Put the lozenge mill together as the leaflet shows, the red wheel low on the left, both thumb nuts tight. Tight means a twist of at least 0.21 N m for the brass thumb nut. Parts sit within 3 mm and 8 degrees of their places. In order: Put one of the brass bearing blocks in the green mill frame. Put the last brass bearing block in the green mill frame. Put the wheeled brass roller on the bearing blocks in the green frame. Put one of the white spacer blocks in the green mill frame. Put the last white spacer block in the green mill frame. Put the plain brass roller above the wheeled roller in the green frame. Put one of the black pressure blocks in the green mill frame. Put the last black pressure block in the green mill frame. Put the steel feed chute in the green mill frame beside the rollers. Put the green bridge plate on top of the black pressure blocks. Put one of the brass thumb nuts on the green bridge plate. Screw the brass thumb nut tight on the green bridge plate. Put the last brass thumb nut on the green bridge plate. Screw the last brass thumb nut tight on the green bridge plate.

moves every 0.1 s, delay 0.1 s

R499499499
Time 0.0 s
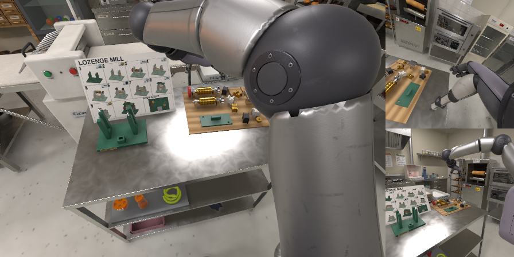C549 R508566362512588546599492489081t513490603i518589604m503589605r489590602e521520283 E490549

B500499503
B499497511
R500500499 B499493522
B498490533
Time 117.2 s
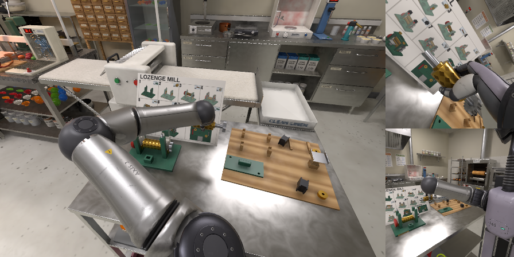C540 R508611385504598517524483596018t513524603i517555605m504553605r490556602e449558309 E422540

R431483498500498500500
R431484498500498500500
R432485497500498500500e484503464
R431487497500497500500
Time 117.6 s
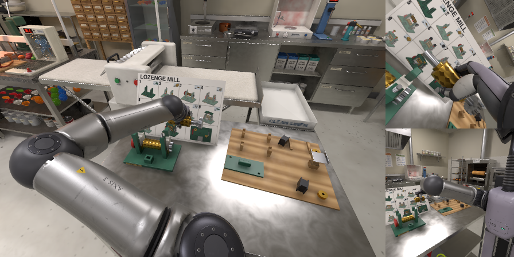C540 R485607386504599517522483596018t513524603i517555605m504553605r490556602e442556295 E422540

R432490497
R438497497500497500500
R449504497e491518485
R467513497e494518494
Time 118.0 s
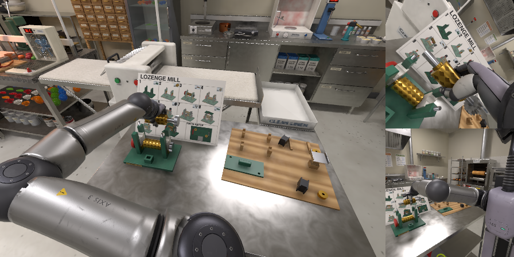C540 R463606386504599517519483597018t513524603i517555605m504553605r490556602e437559285 E422540

R484516498
R495512498
hold
hold
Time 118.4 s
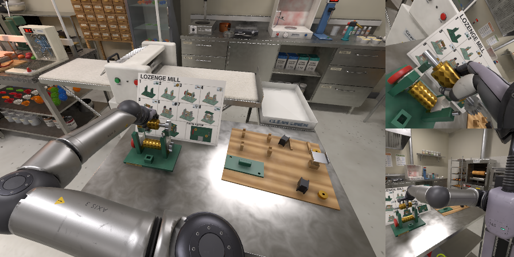C540 R457612386504599517518483597018t513524603i517555605m504553605r490556602e436564283 E422540

hold
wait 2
Rt502535483i499479492m500491495
hold
R503493497
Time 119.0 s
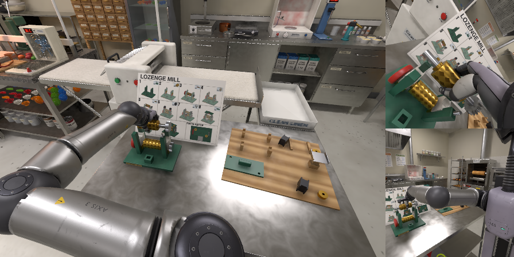C540 R456613386504599517518483597018t513524603i517555604m504553605r490556602e435564283 E422540

hold
Ri502478491
R502494497
hold
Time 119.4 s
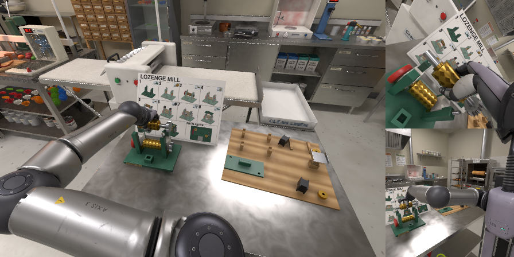C540 R457613385504599517518483597017t512524603i518555604m504553605r490556602e435564283 E422540

Ri493483494
hold
Rt507533484
Rt507532485i497479492
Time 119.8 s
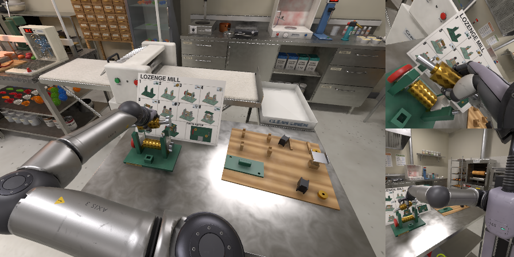C540 R457612385504599517518483597014t509526602i520554604m504551603r490555602e435564283 E422540

hold
hold
Rt507532484
hold
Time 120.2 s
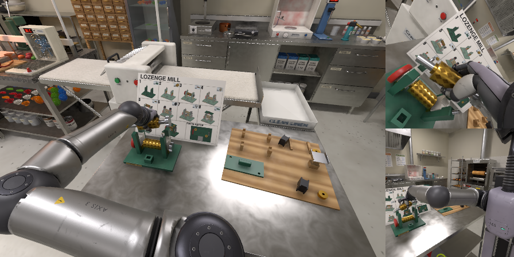C540 R457612385504599517518483597013t510526602i523553604m504550603r491554601e435564283 E422540

R501495498501501502500
R501495498501502504500
R501495497502502505500t508532484i493479491m499494497
R501495497502503506500
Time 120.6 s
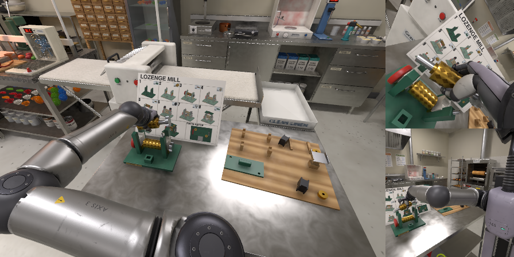C540 R457613385501598517520483597013t511526602i524553604m504550603r491554601e436563283 E422540

R501495497502503506500
R502495497501503506500
R502495498501503506500t507533484i493478491m501495498
R502496498501503506500
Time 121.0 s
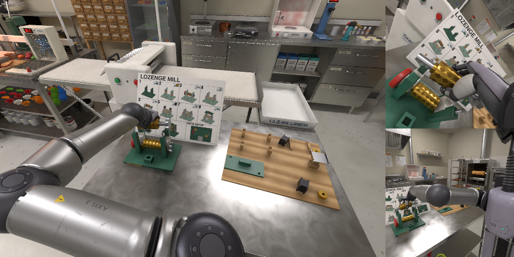C540 R457613385495598519524483595013t512526603i523553604m503550603r490554601e436562283 E422540

R501496498502503506500
R501497497502503506500
R501503497502502505500
R502512497
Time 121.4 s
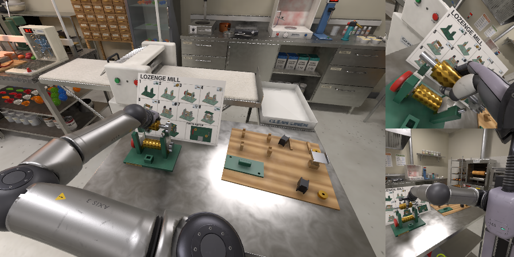C540 R457613385489597521529483594014t514526603i519554604m504550603r490552601e436561283 E422540

R502521497500501500500e497517503
R503525498500501498500e497521505
R503522498499500495500i498478491r500496499e497520503
R503516497499500494500e499513504
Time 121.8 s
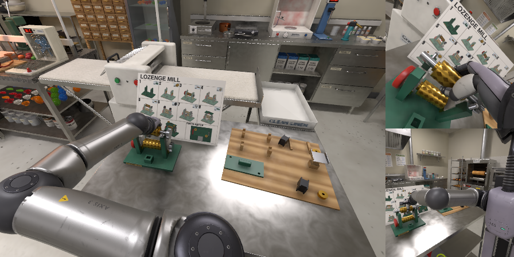C540 R457622385489597521530483594014t514526603i519554604m504550603r490552601e435566284 E422540

R503511497499500495500e500508504
R502508497i495477491r500495498
R500504498
R498501498
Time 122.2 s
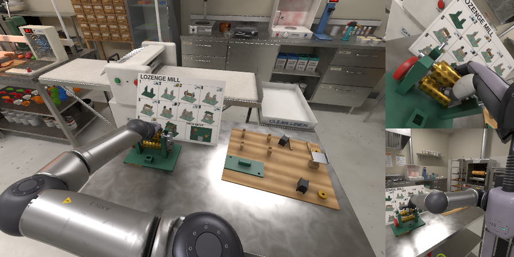C540 R457628385494598520528482594014t514526603i518554604m504550603r490552601e435570284 E422540

R499498498501500502500t506532484i501478492m500496498
R500498498501500503500
R501498497501501504500
R501498497501501504500
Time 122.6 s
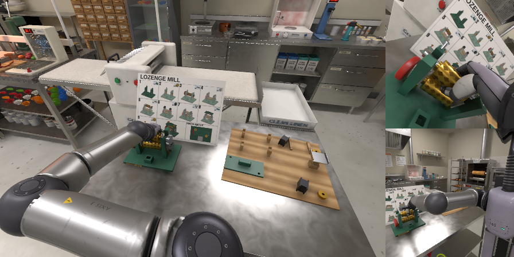C540 R457629386492598521528482594013t513527602i514554604m503549603r490551601e435571285 E422540

R502498497501501505500
R501502498501500504500t504523491i502484495m500497499r501498499
Rt501507498i501495499m500499500r500499500
Rt500499500i500501500m500501500r500501500
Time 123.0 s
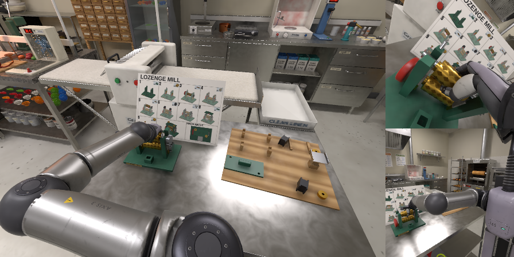C540 R456629386488597522529483594013t513527602i514555604m503549603r490550600e435571285 E422540

R501501498500501501500t500497500i499501500m500503500r499503500
Rt500497500i499502500m500504500r500504500
Rt500495500i499503500m500506500r500506501
Rt499484502i501514501m500512502r500513502
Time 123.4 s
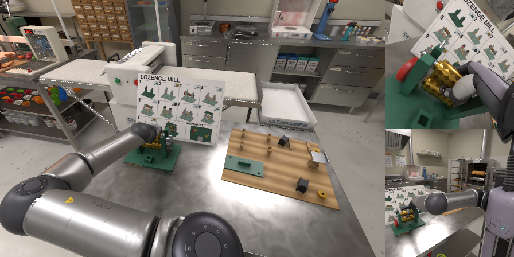C540 R457630386487597522530483594019t513524602i514559604m503552603r490554600e435572286 E422540

Rt499484502i502515501m500517502r500513502
Ri502509500r500513501
Ri503502500m500508500r500508500
Rm500504500
